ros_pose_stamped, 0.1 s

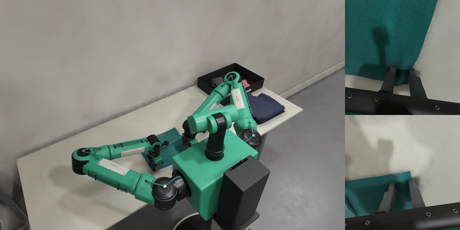R 381 -124 867, -1 1 -100, -100 6 1, 26. L 399 115 865, 1 1 -100, -100 6 -1, 25. Base. Camera -417 509 2039, 64 -41 -65, -56 -83 -3
right_pose: {position: {x: 0.3806, y: -0.1245, z: 0.8667}, orientation: {x: -0.684, y: 0.730, z: 0.004, w: 0.000}}
right_gripper: {position: 0.0262}
left_pose: {position: {x: 0.3994, y: 0.1154, z: 0.8655}, orientation: {x: -0.685, y: 0.728, z: 0.000, w: 0.004}}
left_gripper: {position: 0.0252}
base: {forward: 0.0000, left: 0.0000, turn_left: 0.000}

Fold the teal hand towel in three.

right_pose: {position: {x: 0.3838, y: -0.1247, z: 0.8660}, orientation: {x: -0.684, y: 0.730, z: 0.004, w: 0.000}}
right_gripper: {position: 0.0212}
left_pose: {position: {x: 0.4026, y: 0.1152, z: 0.8628}, orientation: {x: -0.686, y: 0.728, z: -0.002, w: 0.003}}
left_gripper: {position: 0.0212}
